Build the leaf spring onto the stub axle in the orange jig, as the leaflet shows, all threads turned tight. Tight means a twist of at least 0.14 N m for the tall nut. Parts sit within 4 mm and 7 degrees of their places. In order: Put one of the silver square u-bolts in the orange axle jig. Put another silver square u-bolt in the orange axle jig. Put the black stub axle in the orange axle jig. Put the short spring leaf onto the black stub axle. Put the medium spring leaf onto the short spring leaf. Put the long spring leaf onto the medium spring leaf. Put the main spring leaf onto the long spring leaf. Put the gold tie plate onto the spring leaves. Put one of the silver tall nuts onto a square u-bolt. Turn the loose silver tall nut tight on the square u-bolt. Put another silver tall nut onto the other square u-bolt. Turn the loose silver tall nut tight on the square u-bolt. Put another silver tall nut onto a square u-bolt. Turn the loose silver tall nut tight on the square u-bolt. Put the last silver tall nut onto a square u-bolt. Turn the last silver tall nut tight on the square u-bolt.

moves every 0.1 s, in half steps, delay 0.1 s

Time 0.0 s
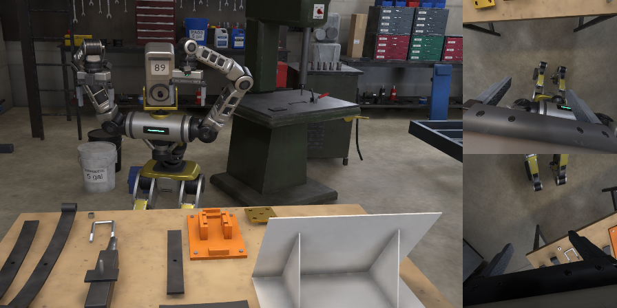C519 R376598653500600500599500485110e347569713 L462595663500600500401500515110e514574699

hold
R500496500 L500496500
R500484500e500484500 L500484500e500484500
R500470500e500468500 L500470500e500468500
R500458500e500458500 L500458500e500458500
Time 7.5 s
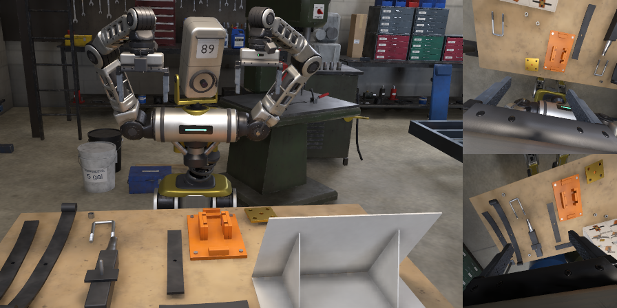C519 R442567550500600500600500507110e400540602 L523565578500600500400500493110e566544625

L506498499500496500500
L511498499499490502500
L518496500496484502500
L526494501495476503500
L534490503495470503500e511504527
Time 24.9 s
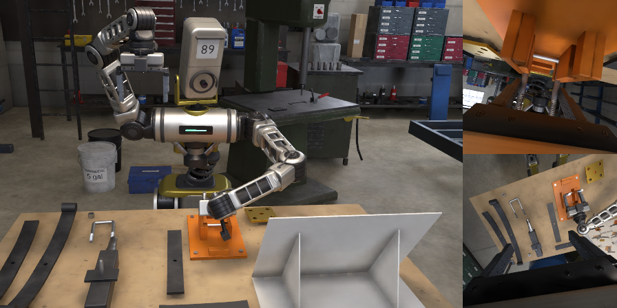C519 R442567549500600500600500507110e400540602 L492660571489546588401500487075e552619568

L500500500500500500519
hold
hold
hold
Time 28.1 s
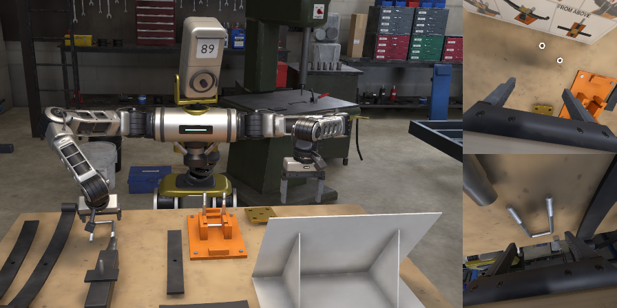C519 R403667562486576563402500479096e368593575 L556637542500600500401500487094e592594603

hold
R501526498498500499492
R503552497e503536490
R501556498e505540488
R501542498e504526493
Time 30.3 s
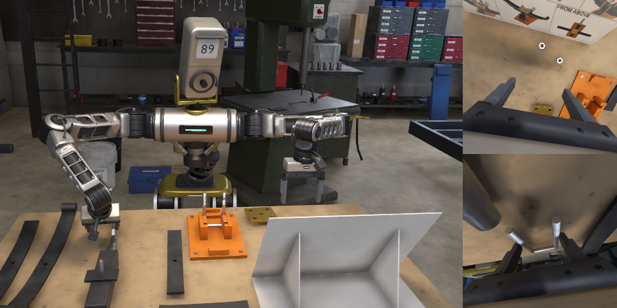C519 R404674561485579559403500475075e368597574 L556637542500600500401500487094e592594603

R557452485470444486500
R562462484471440481500
R564472486472440477500
R564474486472442474500
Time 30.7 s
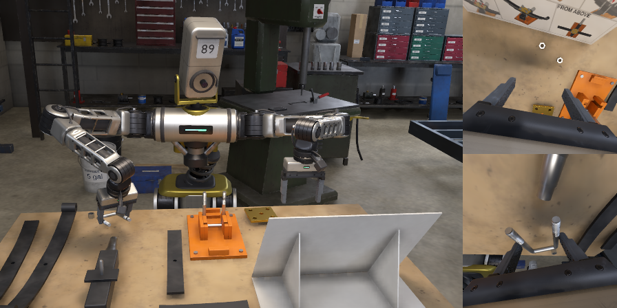C519 R415664558476591533420500441075e369590574 L556637542500600500401500487094e592594603

R566476487476440472500
R570476488482438472500
R573474491487438471500e508490496
R573474493492436472500e514490493
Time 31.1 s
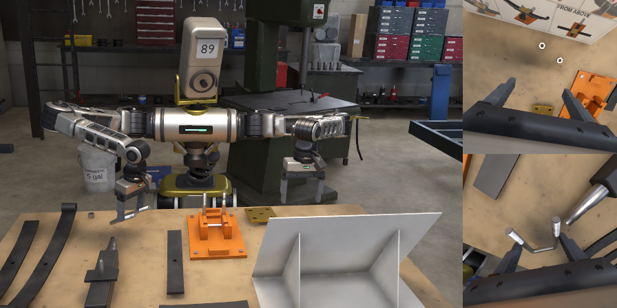C519 R429659555487599506454500411075e370588574 L556637542500600500401500487094e592594603

R573472493497434479500
R575472495497432485500
R575472495500432482500
R574472499504434477500
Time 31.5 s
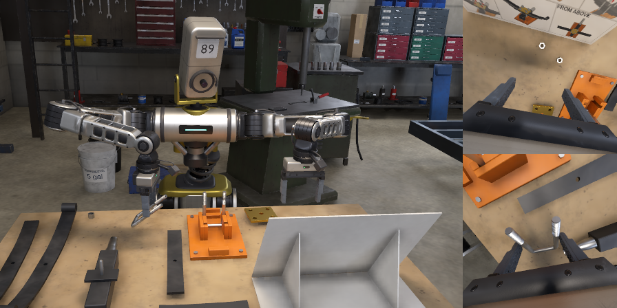C519 R445653554502600500501500400075e375586571 L556637542500600500401500487094e592594603

R574472499509436474500
R572472501513436472500
R571472502516436472500
R567472504519438471500e544524472
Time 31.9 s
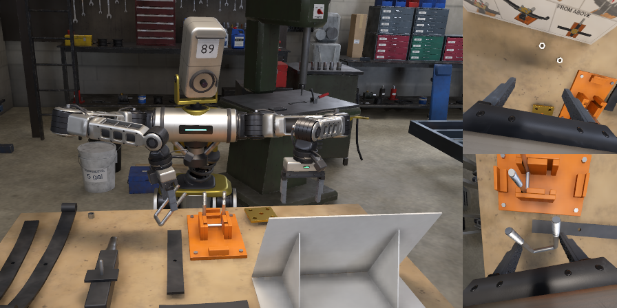C519 R460648553518598510547501412075e381590566 L556637542500600500401500487094e592594603

R565472507523438472500e554528470
R563470506528438476500e568528468
R562472507529438480500
R560472506530438483500
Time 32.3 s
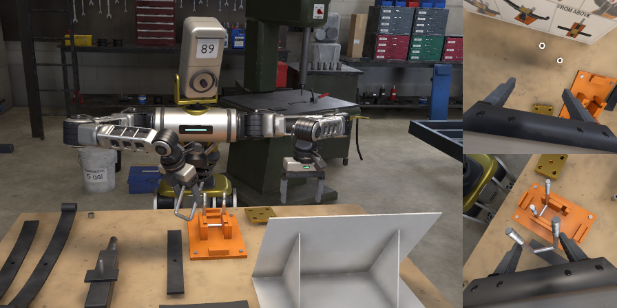C519 R474642555526589537582501442075e393596560 L556637542500600500401500487094e592594603

R560478506531438487500
R556484505530440492500
R541498503522454495500
R527506502513470497500
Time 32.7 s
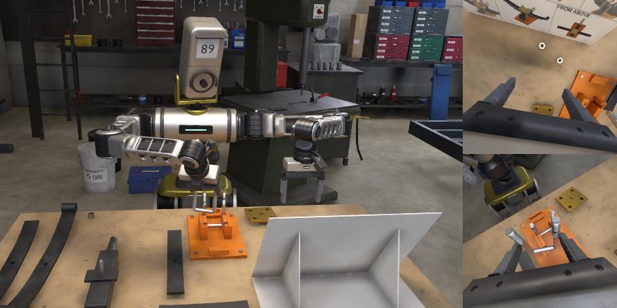C519 R487637556510575566599501484075e419601555 L556637542500600500401500487094e592594603

R518512500508478499500
R518514500510476501500e571496515
R518518500512478502500e575472523
R514528499509484502500e565472525
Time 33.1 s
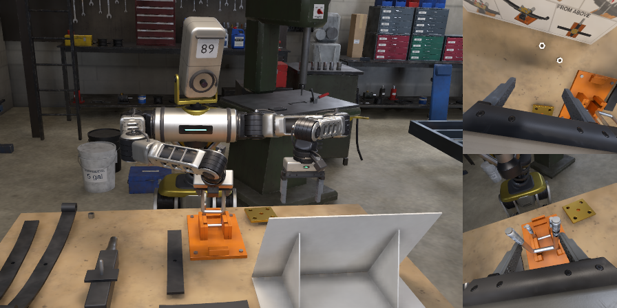C519 R492639556496568573600500505075e435603557 L556637542500600500401500487094e592594603

R507534498504492501500e546488517
R503522500503496500500e524498509
R501506498
hold
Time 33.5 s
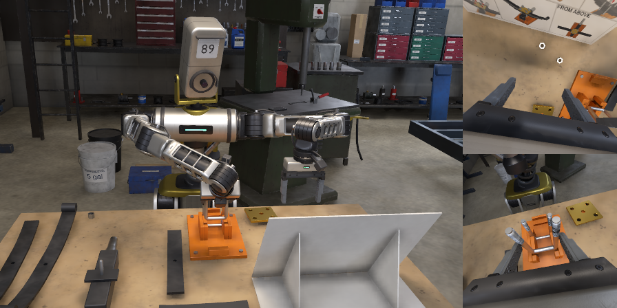C519 R494645556490565576599500513075e445600561 L556637542500600500401500487094e592594603

hold
R497506500
R497510500502500501500
R497514500
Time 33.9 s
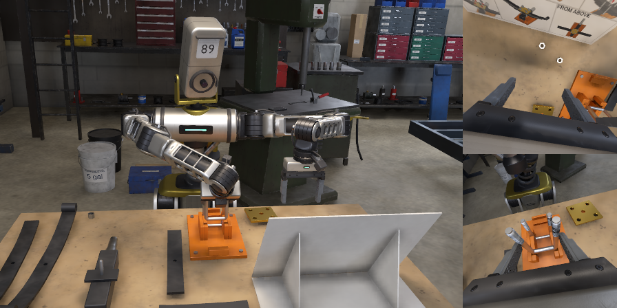C519 R494645556490565576599500513075e445600561 L556637542500600500401500487094e592594603

R500516500
R500522500
R500528500
R498532499
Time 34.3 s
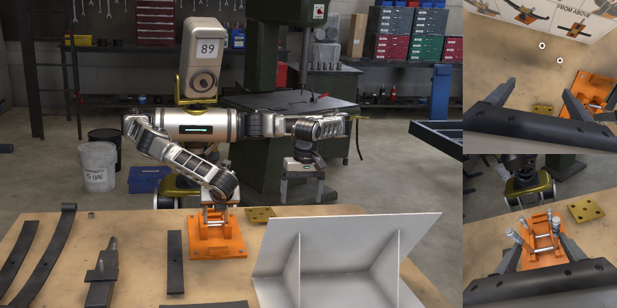C519 R494649556490564576599500513075e446603561 L556637542500600500401500487094e592594603

R500532500
R500530500
R500526500
R500520500
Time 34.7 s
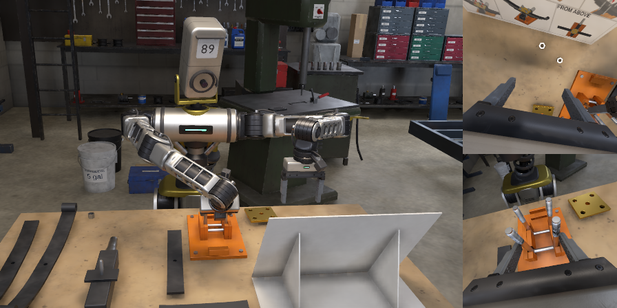C519 R494656556490564576599500513075e447607561 L556637542500600500401500487094e592594603

R500512500
R500506500
hold
hold
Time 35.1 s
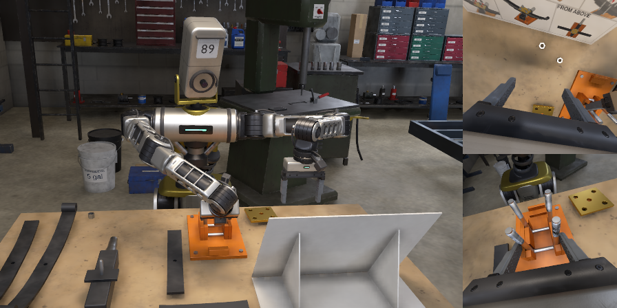C519 R494659556490564576599500513075e448609562 L556637542500600500401500487094e592594603

R499502502500500500519
hold
R500500500
hold
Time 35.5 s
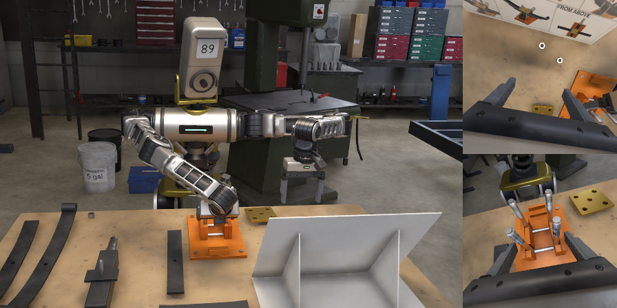C519 R494660556490564576599500513094e447609561 L556637542500600500401500487094e592594603

R500486500
R500464500
R498436499497502500500
R498410499493502499500
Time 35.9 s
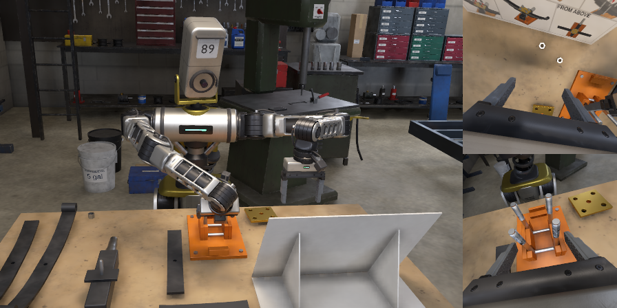C519 R494656556490564576599500513094e447607561 L556637542500600500401500487094e592594603

R490400487480514499500e450406492
R480406471464534499500
R466430456455554501500
R455462447455566504500
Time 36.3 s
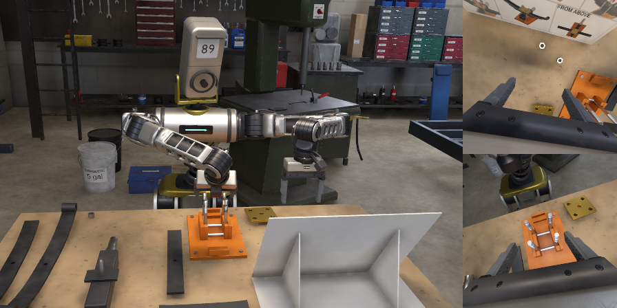C519 R492637553498575566600501501094e435589560 L557637542500600500401500487094e592594603

R449488442457572511510
R445504441457574517500e421430533
R441512440461574522500e447434539
R438516440465576526500e472442537
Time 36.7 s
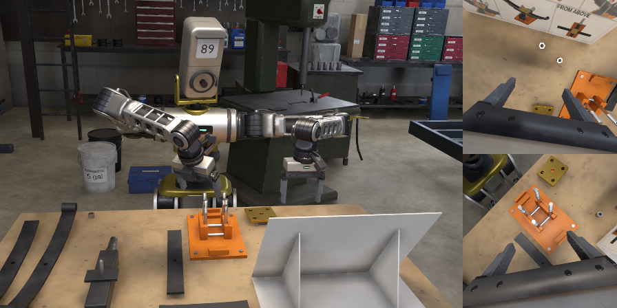C519 R481633541518593533588501452104e413572564 L556637542500600500401500487094e592594603

R435516441473576529500e484464526
R434516442478578529500e488488508
R431516442487580525500e483510496
R431516445493584518500e475526487
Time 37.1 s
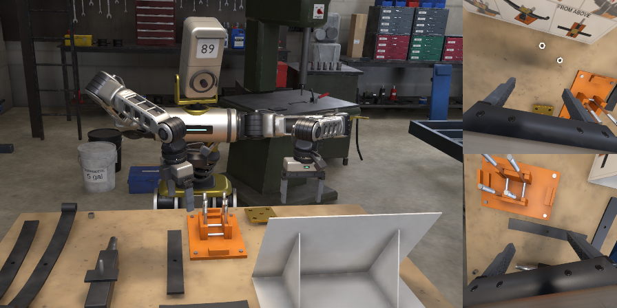C519 R468636529508600505548500412104e408564569 L556637542500600500401500487094e592594603

R431516445497586510500e472532484
R431516445499586504500e470534486
R432516444498586499500e463536488
R435516443496586492500e458532494
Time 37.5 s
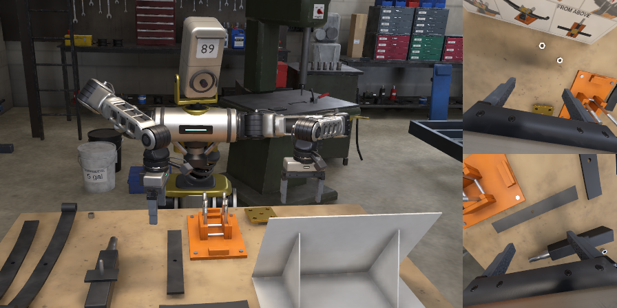C519 R453639517500600500488500401104e402570566 L556637542500600500401500487094e592594603

R438516443492584485500e448532501
R438516443485582480500e441526508
R439518442478582479500e440520515
R439524442473580480500e442520517
